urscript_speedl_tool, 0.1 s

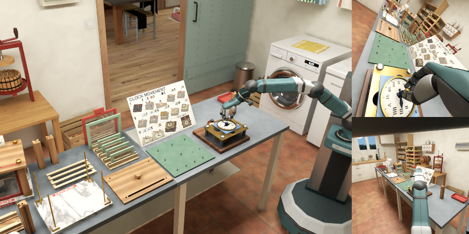R 339 1030 1649, 0 100 -2, -100 0 4, 8, tips 15 34 124, 21 56 126, 4 58 126. Base. Camera 1186, 2 53 85, 100 -3 0

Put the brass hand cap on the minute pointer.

speedl(in_tool([0.003, 0.002, 0.011, -0.11, -0.05, -0.10]), a=5)
rq_move(255)
set_thumb([0.000, 0.000, 0.000])
set_index([0.000, 0.000, 0.000])
set_middle([0.000, 0.000, 0.000])
set_base([0.000, 0.000, 0.00])
